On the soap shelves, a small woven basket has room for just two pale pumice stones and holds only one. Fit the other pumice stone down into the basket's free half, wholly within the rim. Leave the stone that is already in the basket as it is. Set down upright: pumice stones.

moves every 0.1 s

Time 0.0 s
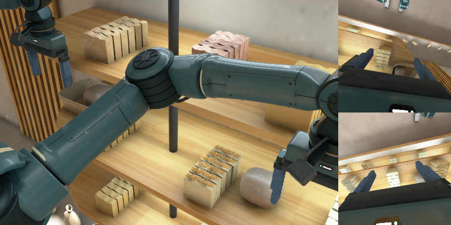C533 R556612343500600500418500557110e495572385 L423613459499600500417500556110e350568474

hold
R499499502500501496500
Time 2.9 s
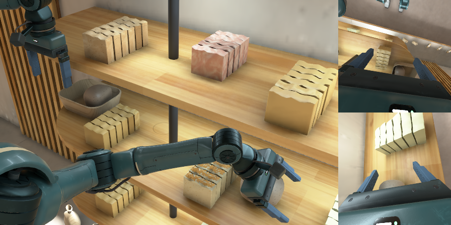C533 R572658397573568495458540419096e459641404 L423613459499600500417500556110e350568474

R498504511494500505500e504501498
R496505515491500507500e506504496
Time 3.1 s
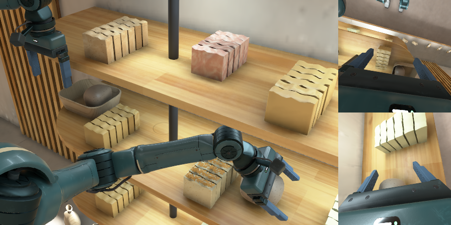C533 R571658399571570492456535417096e460641404 L423613459499600500417500556110e350568474

R494506516489500507500e507506494
R491506517489500507500e506505494
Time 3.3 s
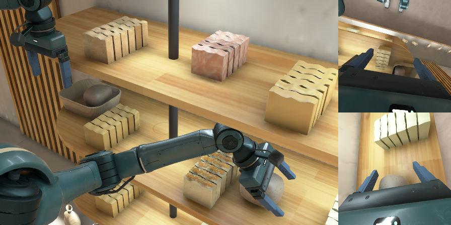C533 R570659402568572488455528415096e461642403 L423613459499600500417500556110e350568474

R488506516490500507500e505505495
R486506515491501506500e503505496
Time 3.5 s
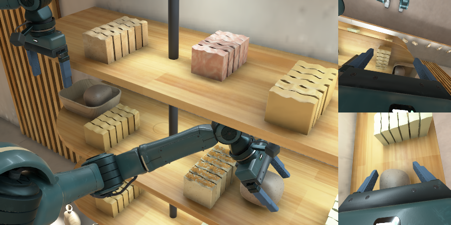C533 R567661406564575480454516413096e462643402 L423613459499600500417500556110e350568474

R486504512492501505500e501503498
R487502511493501505500e501502498
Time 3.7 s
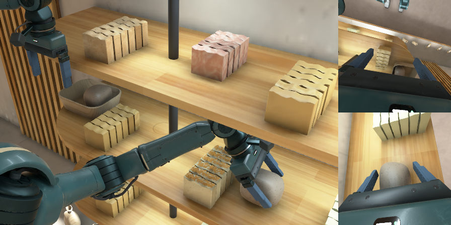C533 R564662409561575475452509413096e462644401 L423613459499600500417500556110e350568474

R488503509494501504500e502503497
R490503507495501503500e500502498
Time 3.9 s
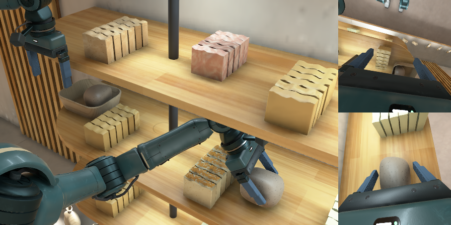C533 R562662410559576472452505413096e463644401 L423613459499600500417500556110e350568474

R492502505497501502500
R495500503
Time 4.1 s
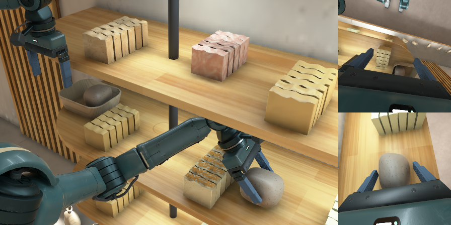C533 R560663412557576468451500413096e463644401 L423613459499600500417500556110e350568474

hold
hold
